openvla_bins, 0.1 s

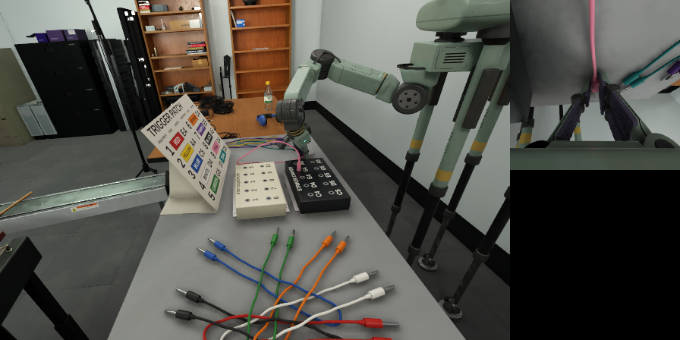R 200 -66 956, 37 51 77, -44 -63 63, 13. Base. Camera 447, -6 -87 -49

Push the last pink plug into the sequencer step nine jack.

127 119 123 127 128 130 0 128 128 128
